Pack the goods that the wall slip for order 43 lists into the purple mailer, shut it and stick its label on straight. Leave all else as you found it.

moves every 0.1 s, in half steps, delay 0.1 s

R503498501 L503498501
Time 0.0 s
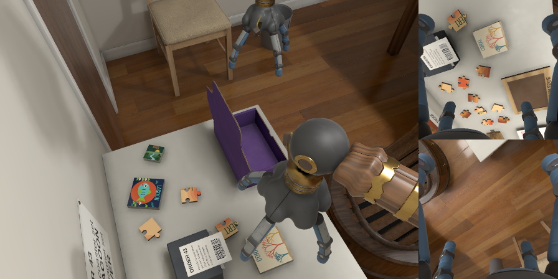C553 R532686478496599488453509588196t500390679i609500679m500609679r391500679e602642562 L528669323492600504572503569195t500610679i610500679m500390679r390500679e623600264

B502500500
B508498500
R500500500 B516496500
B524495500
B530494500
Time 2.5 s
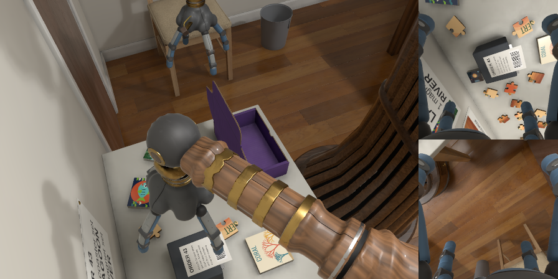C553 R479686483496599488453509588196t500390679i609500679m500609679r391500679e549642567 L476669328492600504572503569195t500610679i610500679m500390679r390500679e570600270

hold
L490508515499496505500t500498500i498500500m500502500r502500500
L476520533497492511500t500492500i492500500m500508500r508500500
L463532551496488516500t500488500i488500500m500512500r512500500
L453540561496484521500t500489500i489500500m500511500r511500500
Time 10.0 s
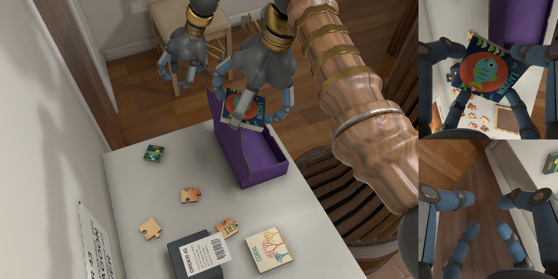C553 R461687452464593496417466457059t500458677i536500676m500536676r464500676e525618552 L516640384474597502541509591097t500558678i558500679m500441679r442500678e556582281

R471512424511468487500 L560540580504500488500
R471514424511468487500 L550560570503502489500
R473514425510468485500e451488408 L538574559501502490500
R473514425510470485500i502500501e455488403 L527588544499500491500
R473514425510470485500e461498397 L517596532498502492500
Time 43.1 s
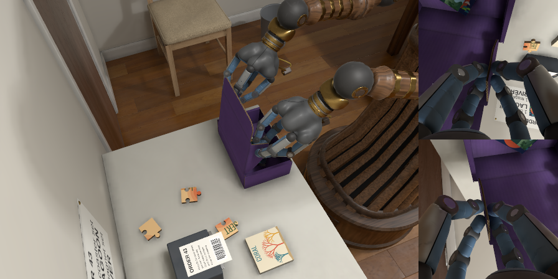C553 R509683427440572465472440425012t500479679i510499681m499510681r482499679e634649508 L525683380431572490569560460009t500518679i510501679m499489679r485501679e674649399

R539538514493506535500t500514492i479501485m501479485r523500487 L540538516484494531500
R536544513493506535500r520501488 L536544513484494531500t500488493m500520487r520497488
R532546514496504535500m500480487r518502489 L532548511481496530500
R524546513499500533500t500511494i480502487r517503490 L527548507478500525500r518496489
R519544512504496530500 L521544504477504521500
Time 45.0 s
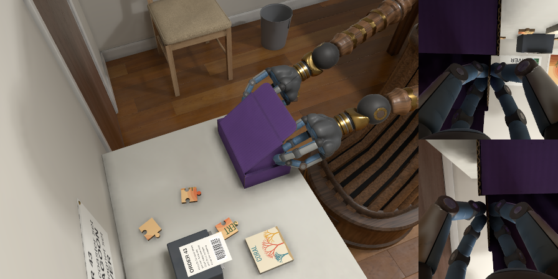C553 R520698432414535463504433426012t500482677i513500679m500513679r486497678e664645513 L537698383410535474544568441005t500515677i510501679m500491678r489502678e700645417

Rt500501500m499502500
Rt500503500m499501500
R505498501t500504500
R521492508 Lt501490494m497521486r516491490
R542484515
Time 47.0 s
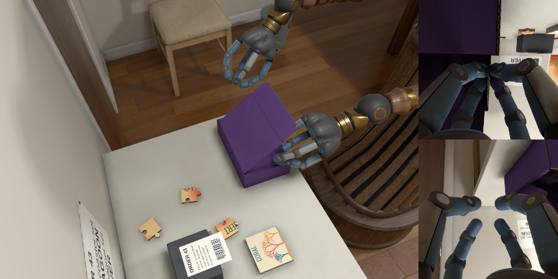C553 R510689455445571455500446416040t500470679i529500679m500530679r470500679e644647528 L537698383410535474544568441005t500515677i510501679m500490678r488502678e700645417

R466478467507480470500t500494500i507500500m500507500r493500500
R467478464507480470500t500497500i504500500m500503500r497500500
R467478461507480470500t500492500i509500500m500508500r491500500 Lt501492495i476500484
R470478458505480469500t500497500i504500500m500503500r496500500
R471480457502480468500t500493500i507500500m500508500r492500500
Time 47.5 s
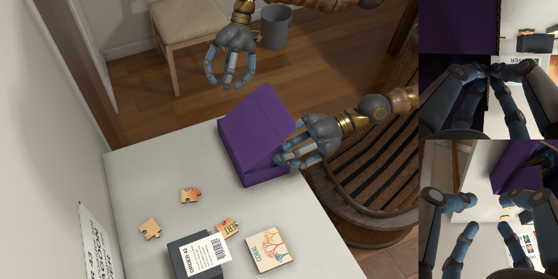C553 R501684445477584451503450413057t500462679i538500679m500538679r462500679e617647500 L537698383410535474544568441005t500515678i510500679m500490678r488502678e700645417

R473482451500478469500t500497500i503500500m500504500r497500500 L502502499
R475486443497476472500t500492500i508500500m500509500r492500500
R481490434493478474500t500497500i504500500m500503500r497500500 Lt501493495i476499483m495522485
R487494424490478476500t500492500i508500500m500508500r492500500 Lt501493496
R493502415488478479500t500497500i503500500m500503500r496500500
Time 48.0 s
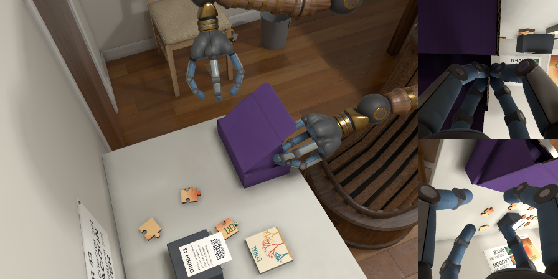C553 R495680427515583446507445417075t500453679i547500679m500547679r453500679e585632477 L537698383410535474544568441005t500515677i510500678m500490678r488502678e700644417

R500510411483480484500t500492500i508500500m500508500r492500500
R505514408480484486500t500497500i503500500m500503500r497500500e448450464
R510516408479486489500t500493500i508500500m500508500r492500500e450448465
R513518417481488493500t500489500i511500500m500511500r489500500
R516518441488492496500t500485500i516500500m500516500r484500500
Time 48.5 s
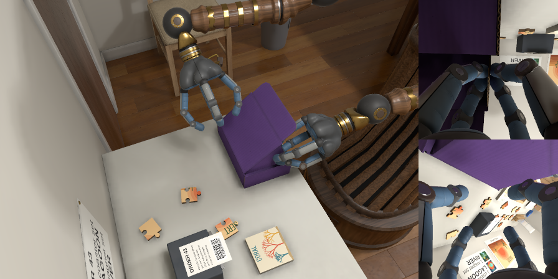C553 R496683402538569438512430430093t500443679i556500679m500556679r444500679e569617468 L537698383410535474544568441005t500515677i510500678m500490678r488502678e700644417

R518518464493498497500t500483500i518500500m500518500r482500500 Lt501493496i475499483
R520520479t500483500i519500500m500519500r481500500
R521520488t500482500i519500500m500519500r481500500
R521518492t500482500i518500500m500518500r482500500
R517512494t500482500i518500500m500518500r482500500 Lt501493496i475499482m494522486r516490491
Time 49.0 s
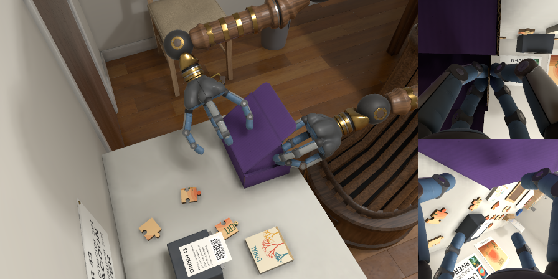C553 R500688394541565436512427433142t500419679i580500679m500580680r420500679e569617467 L537698383410535474544568441005t500515677i510500678m500490678r488502678e700644417

R510506497t500484499i516500499m500516499r484500499 Lt501493496i474499482
R505504501500500500500t500489499 Lt501493496
Rt500488498 Lt501493496
Rt500490498i502500500r498500500 Lt501493496i474499481
Rt500491498i502500500 Lt501493496
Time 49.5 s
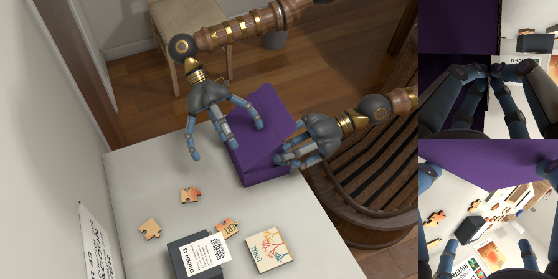C553 R502689392540565436513427433185t500397679i601500679m500601679r398500679e570618466 L537698383410535474544568441005t500515677i510500678m500490678r488502678e700644417

Ri502500500 Lt501494496m494522485
Lt501496498i485499490m496513492r509496495
Rt500499500i502500500 Lt500499500i499500500m500501500r501499500
Ri502500500 Lt500501500i501500500m500499500r499500500
Rt500501500 Lt500502500i501500500m500499500r498499500
Rt500502500 Lt500502499i501500499m499499499r498499499
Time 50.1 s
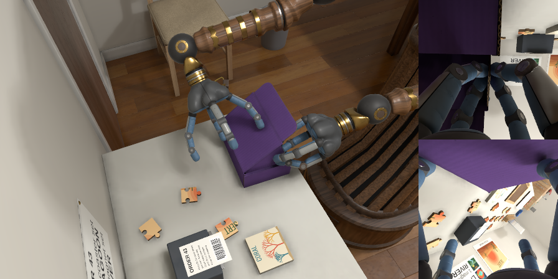C553 R502690392541565436513426433190t500392678i602500679m500602679r398500679e570618466 L537698383410535474544568441008t500516678i512500679m500488679r487502679e700644417

Rt500502501i501499500 Lt500503500i502500499m499498499r497499500
Rt500502501 Lt500506500i508500499m499491499r492499500
Rt500503501 Lt500507501i508500500m500490500r491498501
Lt500503501r495499501
Rt500503500i500498499 Lt500499501m500497501
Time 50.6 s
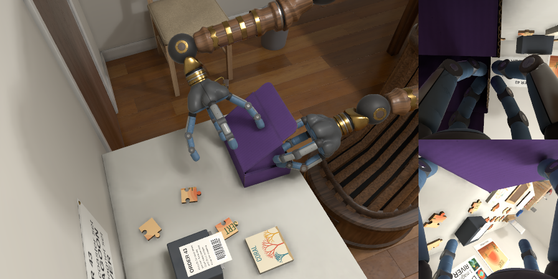C553 R502690393541565436512427433187t500395679i603501679m500602679r398500679e571618467 L537698383410536474544568441022t500523678i518500678m500481678r480501678e700644417

Rt500503500 L510494505m500499501
L528488511t500498500e523494500
Ri500498500 L549482519499500498500
Rt500499500 L564476529502500496500m500501500
Rt500499500i500498500 L567472534505500490500
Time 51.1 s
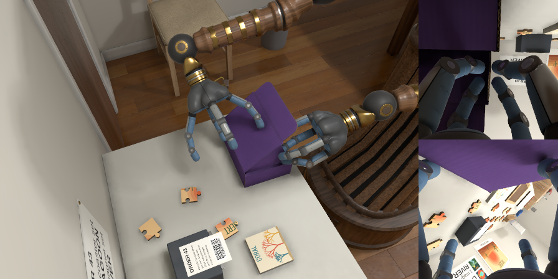C553 R502690393541565436512427433184t500399679i603500678m500602679r398500679e570618467 L543696385411536474545567441024t500521679i521500679m500478679r478500679e706643418

Ri500498500 L558470538509500480500
L548470541513500471500t500505500i506500500m500495500r495500500
L544470541514498468500t500508500i508500500m500492500r492500500
L539470542514498468500t500504500i505500500m500496500r496500500
L531468540514500468500t500507500i507500500m500493500r493500500
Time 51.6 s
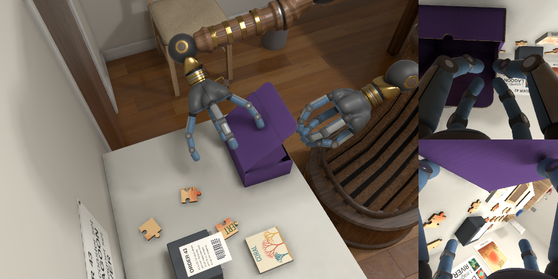C553 R502690393541565436512427433184t500398679i603500678m500602679r398500679e570618467 L559689395420556478558562447031t500525679i525500678m500475679r475500679e719639413

L522468536514500468500t500504500i504500500m500496500r496500500
Ri500498501 L511468533513500467500t500509500i509500500m500491500r491500500
L501468529510500466500t500503500i504500500m500496500r496500500
L492466526509502464500t500507500i508500500m500492500r492500500
Ri500499500 L483466522509502464500t500510500i511500500m500489500r489500500
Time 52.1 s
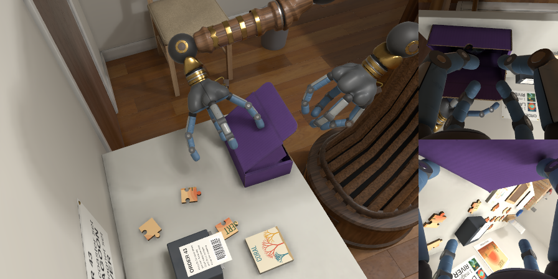C553 R502690393541565436512427433185t500398679i602500679m500602679r398500679e570618467 L565681404441579485575548454049t500535679i534500678m500466679r466500679e710643411

L475466520507502465500t500515500i515500500m500485500r485500500
L474468518506502464500t500511500
L474468516505502466500
L478470513506502471500
L485478509504500479500
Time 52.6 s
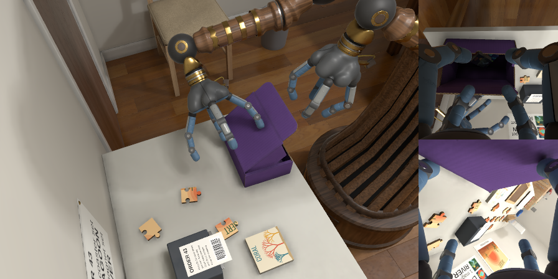C553 R502690393541565436512427433185t500398679i603500679m500602679r398500679e570618467 L560673410468594491586525455079t500550679i549500678m500451679r451500679e677649403

L491486505502500487500
L497494502
hold
L503500501502500499500
Ri500499499
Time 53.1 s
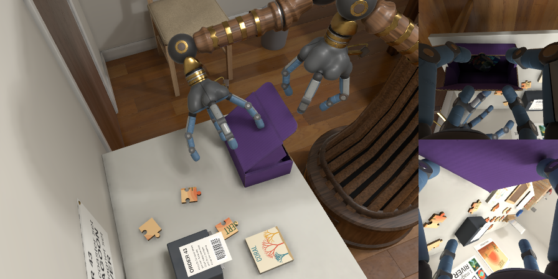C553 R502690393541565436512427433185t500398679i602500679m500602679r398500679e571618467 L558670412478597493588516454080t500550679i550500678m500450679r450500679e665648399

hold
L497504499
L492516498
L489526497
L495528499
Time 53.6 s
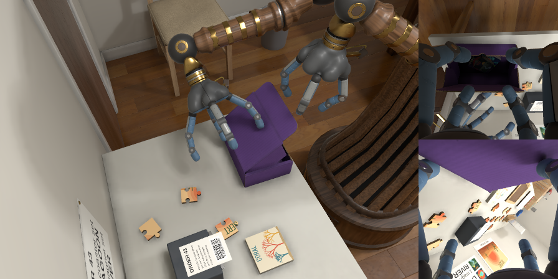C553 R502690393541565436512427433185t500398679i602500678m500602679r398500679e571618467 L557672412479598493588516455080t500550679i550500678m500450679r450500679e664648399

L500528500
Ri500499501 L503528501
R503498501499500503500 L505530501
R507500503500498504500 L505532501r499499500
R511500503502496503500i500501500 L505532501m498497501r499498500
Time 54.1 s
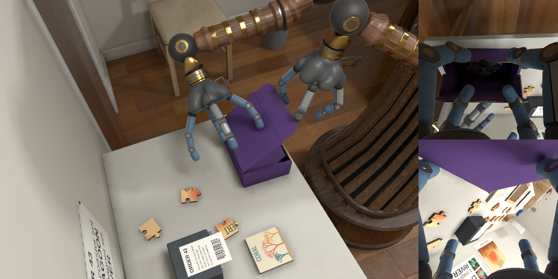C553 R502690393540565436513427433185t500397679i602499679m500602679r398500679e571618467 L556680412478597493587517454078t500550679i550500678m502453678r451502679e668649400

R513502502502498503500 L504534502m497495501
R513502499502498503500 L503534501m496493502r498496500
R516502500504498502500 L500534500m495491502
R516504500504500500500t500502501 L497536499m494489502r498495500
R516506500504500500500 L496538498m493487503r498494501
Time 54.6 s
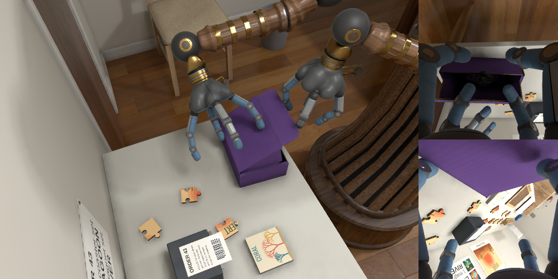C553 R503690393538569438522429433187t500395678i602500679m500602679r398500679e574620466 L558688412477597494587518454073t500550679i550500678m503457677r451503678e673649401

R518504499504500500500t500504502 L493540497m493485503
R519504500503502498500 L489540497m492484503r497494501
R517506501502502496500t500505502 L482536494m492483503r497494501
Rt500506501 L473528490m491482503
Rt500506501i502497500 L468518489m491483502
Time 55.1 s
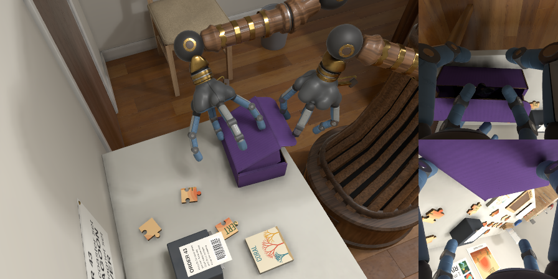C553 R504690393537572441528431433187t500395679i600502679m500602679r398500679e576622466 L558698412478597494587517454076t500550679i550500678m502455678r451499679e675649402

R512504500t500506501i502496499 L468508489m493486502r498500500
R510502501501504497500i502495500 L474498492r500503499
R510502501i502494500 L484492496
Lm494489501r501503499
Ri501493500 Lm494490501r501502500
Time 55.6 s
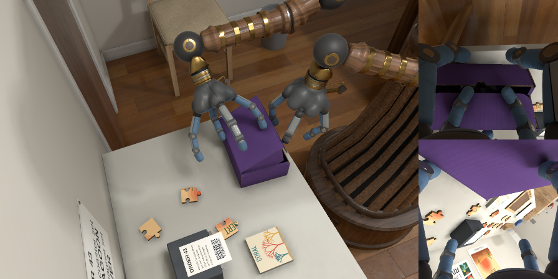C553 R504690392538572442526431432183t500399679i603503679m500602679r398500679e576622466 L551702410480598493588515454083t500550679i550500678m499448680r449499679e668649399

Ri501492500 Lm494491500
Rt500502500 Lm494492500
R512506500500502504500i501491500 L495496499
R516508500501498509500i500491500 L491504496m495493500
R522512498501496513500t500501501i500491500 L491508496
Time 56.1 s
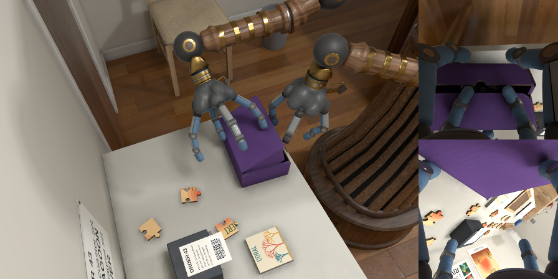C553 R505690392538572442526431432183t500399679i603502679m500602679r398500679e576622466 L551702410480598493587515454082t500550679i550500678m500448680r450500679e668649399

R525514499499496514500i501491500 L493508497m494493500
R523512500498496513500i500491500 L499508498m494494500
R523516500497496511500 L500506500
R523518500496496512500t500502500i501492499 L505502501m494495500
R522520501496496512500 L514498503m494495501
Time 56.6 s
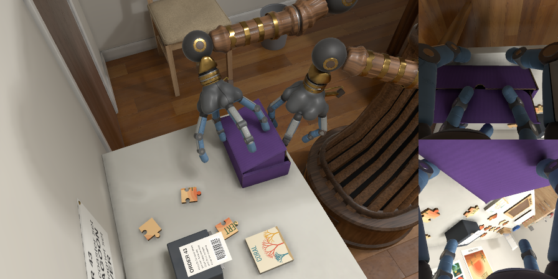C553 R508691392532576444538435434185t500398679i602500679m500602679r398500679e583626467 L551705410479598493587516454082t500550679i550500678m500448679r450500679e668649400

R522522501497496511500 L520494506
R521522499497496511500 L524492509m497497501
R518520499499498510500i501496500 L525494511m499499500
R514516501502500508500 L521494508m504504499
R512516500504500507500t500500501i500498500 L515492505m505505499
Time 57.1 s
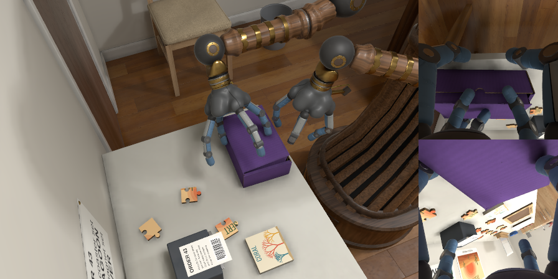C553 R511696392526580445548440436183t500399679i603496678m500602679r398500679e590631470 L557704412478597493588516454086t500550679i550500678m495445680r450500679e675649402

R509514499504498507500i500499500 L514494503m505505499
R508514498504498507500t500499500i499500500 L516492504
R508516498507500508500i499501500 L520490506
R507514500506500506500i499502501 L521490508m500501500
R505510501i499502501 L519490507
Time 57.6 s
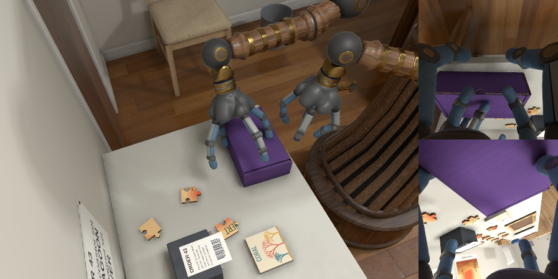C553 R513700391522584450552447433184t500399679i603496678m500602679r398500679e592632470 L561702413479597493588516455081t500550679i550500678m500450679r450500679e678649403

R504506500499500503500t500499499i499502501 L512494504
R504504500
Ri498501500 L503498501
hold
hold
R497480499i498500501 L508478502
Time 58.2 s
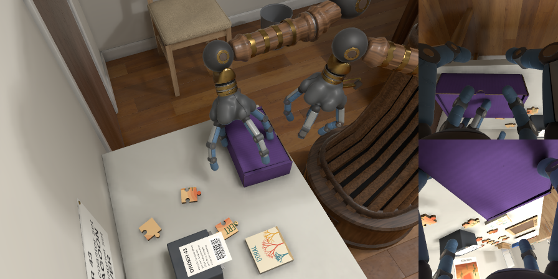C553 R513701391522585452553448433185t500398678i603500678m500602679r398500679e592632470 L563701414479597493588516455080t500550679i550500678m500450679r450500679e680649403

R492456498t500503501i495500501m500497500r503500500 L514458501501498502500t500498500i498500500m500502500r502500500
R486438497499504503500t500509500i491500500m500491500r508500500 L508456486502490508500t500492500i492500500m500508500r508500500
R483434499502506503500t500512500i488500500m500488500r512500500 L497466464506482513500t500489500i489500500m500512500r512500500
R481442504507516508500t500510500i489500500m500488500r512500500e507498489 L488484449509476518500t500488500i489500500m500512500r512500500
R480456510510524513500t500506500i488500500m500488500r512500500 L478500441511472519500t500488500i489500500m500512500r512500500
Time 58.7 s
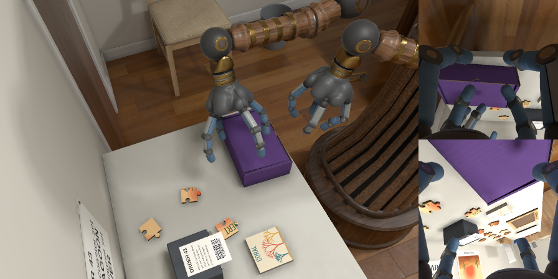C553 R510689391519585451552449431168t500406679i594500679m500594679r405500679e591632469 L564693410474596494590522461067t500543679i544500679m500456679r456500679e684648404

R484464512509530515500t500504500i488500500m500488500r512500500 L474508438511472519500t500498500i499500500m500501500r501500500
R483466515508532516500t500505500i488500500m500488500r512500500 L472508438512472521500t500496499i493500498m500507498r507500498
R482468516506532517500t500507500i488500500m500488500r512500500 L470508434511472519500t500498500i498500500m500502500r502500500
R483470515504532519500t500509500i488500500m500488500r512500500 L466508432512470516500t500496500i496500500m500504500r504500500
R484472517503534517500t500509500i488500500m500488500r512500500 L461508428511468514500t500497501i497500501m500503501r503500501
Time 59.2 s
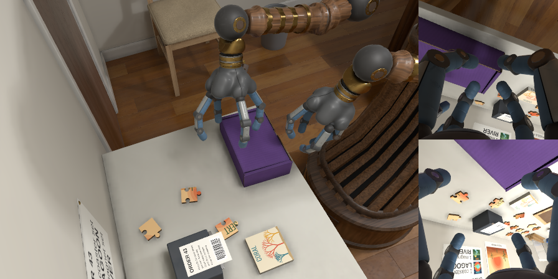C553 R503679394493590457536462415141t500416679i576500679m500576679r423500679e599636471 L556694393459591496591541490046t500533678i533500678m500467678r467500678e687648406

R486474520502534515500t500509500i488500500m500488500r512500500 L458508423512468512500t500499500i499500500m500501500r501500500
R493482527499534514500t500509500i488500500m500488500r512500500 L455506418511468510500t500494497i492500496m500509496r509500496
R502490534496534509500t500510500i488500500m500488500r512500500 L453506419508466509500t500499500i498500500m500501500r501500500
R509508546495532496500t500512500i488500500m500488500r512500500 L453506423506466510500t500497499i496500499m500504499r504500499
R516522553494528483500t500512500i488500500m500488500r512500500 L456506431508468514500t500494498i492500497m500509497r509500497
